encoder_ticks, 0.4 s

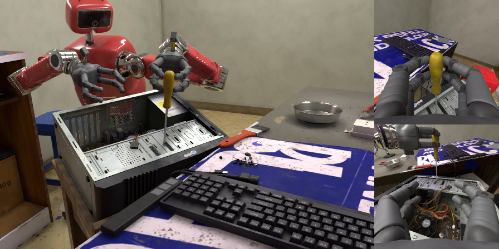R joints 108 -18 -66 67 67 -39 103, 584 411 867, 22 93 -31, 96 -27 -13, 70, tips 18 -43 146, 18 43 147, -18 43 147, -18 -43 147. L joints 21 83 30 105 -134 54 -45, 653 649 921, 90 37 -25, 40 -91 10, 20, tips 19 17 145, 18 -18 145, -18 -17 146, -18 17 145. Torso joints 99. Camera 1417 1043 1104, -86 -39 -33, -41 91 -2
3272,1844,1294,2812,2814,1603,3224,70,18,-43,146,18,43,147,-18,43,147,-18,-43,147,2284,2996,2389,3237,528,2657,1540,20,19,17,145,18,-18,145,-18,-17,146,-18,17,145,99

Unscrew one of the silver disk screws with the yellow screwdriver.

3274,1842,1294,2810,2815,1602,3223,71,18,-44,147,18,43,147,-18,43,147,-18,-43,147,2165,3261,2297,3253,406,2836,1941,5,18,-9,132,20,19,124,-16,20,125,-16,-20,124,99
